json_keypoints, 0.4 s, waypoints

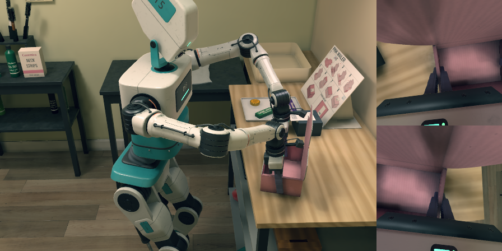R 544 -98 24, 17 1 -99, 2 -100 -1, 9. L 542 122 40, 16 1 -99, 2 -100 -1, 9. Base. Camera 563 -1318 1031, -25 82 -52, 96 28 -3
{"right": {"points": [523.5, -98.8, 142.5, 543.7, -83.2, 24.4, 544.4, -112.0, 24.2]}, "left": {"points": [522.9, 120.4, 158.4, 542.0, 107.9, 39.7, 541.4, 136.5, 40.0]}, "base": [0.0, 0.0, 0.000]}

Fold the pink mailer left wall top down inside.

{"right": {"points": [523.7, -99.5, 134.9, 542.0, -86.6, 16.4, 542.6, -110.7, 16.3]}, "left": {"points": [524.3, 119.4, 135.0, 542.8, 109.6, 16.4, 542.4, 129.6, 16.3]}, "base": [0.0, 0.1, 0.000]}
